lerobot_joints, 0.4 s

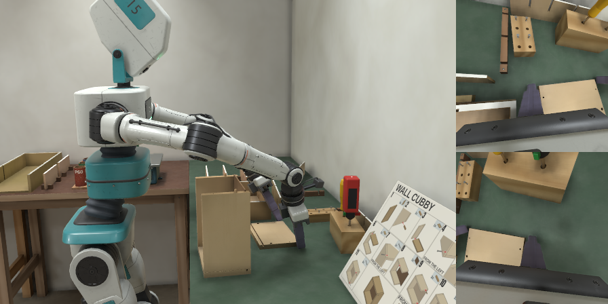R joints 86 36 -113 68 -73 47 23, 608 -210 19, 21 28 -94, 7 -96 -28, 0. L joints 72 22 -95 84 -128 55 81, 587 29 21, 44 -21 -87, 7 -96 27, 0. Torso joints 387. Base. Camera 283 -1511 577, 8 98 -20, 100 -8 -2
{"right_j1.pos": 85.6, "right_j2.pos": 35.9, "right_j3.pos": -112.6, "right_j4.pos": 67.8, "right_j5.pos": -72.6, "right_j6.pos": 46.9, "right_j7.pos": 22.5, "right_grip.pos": 0, "left_j1.pos": 71.9, "left_j2.pos": 21.9, "left_j3.pos": -94.6, "left_j4.pos": 83.8, "left_j5.pos": -127.6, "left_j6.pos": 55.4, "left_j7.pos": 81.2, "left_grip.pos": 0, "t1.pos": 387.4, "forward.pos": 0.0, "left.pos": 0.0, "turn_left.pos": 0.0}

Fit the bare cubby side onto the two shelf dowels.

{"right_j1.pos": 85.7, "right_j2.pos": 35.5, "right_j3.pos": -112.7, "right_j4.pos": 67.8, "right_j5.pos": -72.9, "right_j6.pos": 46.7, "right_j7.pos": 23.2, "right_grip.pos": 0, "left_j1.pos": 71.8, "left_j2.pos": 21.2, "left_j3.pos": -94.5, "left_j4.pos": 83.3, "left_j5.pos": -127.8, "left_j6.pos": 55.6, "left_j7.pos": 81.4, "left_grip.pos": 0, "t1.pos": 387.4, "forward.pos": 0.0, "left.pos": 0.0, "turn_left.pos": 0.0}
